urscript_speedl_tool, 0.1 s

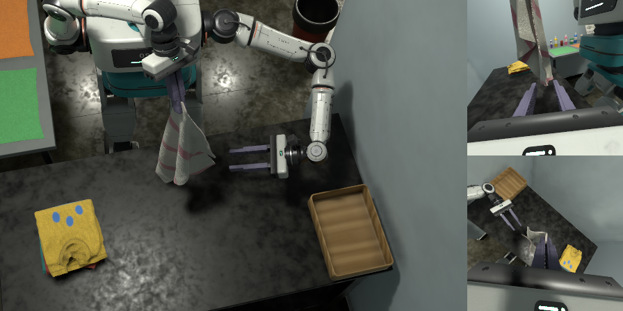R -36 1339 764, 18 90 -40, -71 -16 -68, 3. L 127 1703 788, -96 28 1, 0 -1 100, 43. Base. Camera 1882, 7 90 43, 100 -7 0

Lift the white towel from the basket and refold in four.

speedl(in_tool([0.000, 0.000, 0.000, 0.00, 0.00, 0.00]), a=5) # right
rq_move(255) # right
speedl(in_tool([-0.009, 0.003, 0.067, 0.19, -0.04, -0.06]), a=5) # left
rq_move(170) # left
set_base([0.000, 0.000, 0.00])
